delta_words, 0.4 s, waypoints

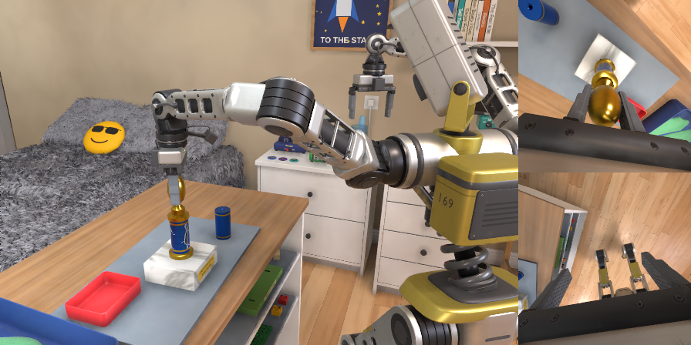R 345 242 1223, 0 100 0, 98 0 21, 110. L -189 353 836, 0 100 0, 6 0 -100, 39. Base. Camera 568, 0 34 94, 100 0 0

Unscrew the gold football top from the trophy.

R right 1 L right 1 near 1 ccw 49 close 10 B500500500
